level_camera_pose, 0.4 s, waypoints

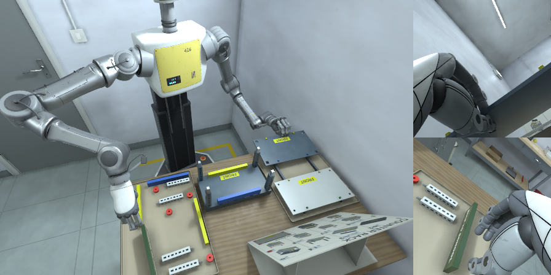R -257 710 331, 0 100 0, 28 0 -96, 37, tips 14 24 135, 25 77 136, 7 77 136, -11 43 72. L 391 797 799, 26 21 -94, -4 98 21, 0, tips 14 -27 137, 22 -42 118, 6 -43 117, -11 -42 115. Base. Camera 871, -2 71 71, 100 2 0
R436677333500600500528500404037t500500500i500500500m500500500r500500500 L598699450526521406496598521000t500500500i500500500m500500500r500500500 B500500500

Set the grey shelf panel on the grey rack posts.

Ri500501501m500500499 L598677451527509404501600510000t508460486i500510491m501508494r500503497
